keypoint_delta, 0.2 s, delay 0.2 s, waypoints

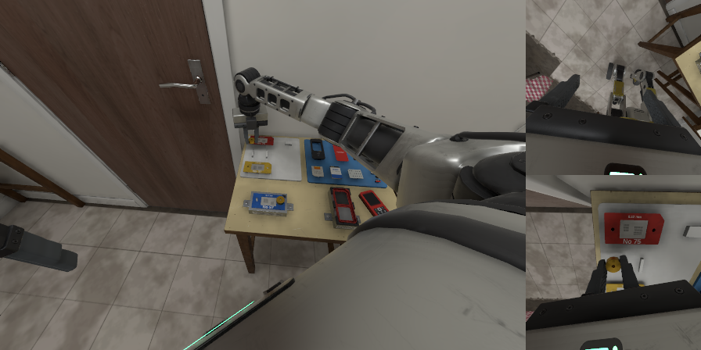R -42 427 516, 0 100 1, 99 0 15, 24. L -294 232 23, 0 100 0, 87 0 50, 110. Base. Head -30 51. Camera 484, 0 78 63, 100 0 0

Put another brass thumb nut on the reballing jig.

R500480461519500477481500519 L500500500 B500500500 E503499
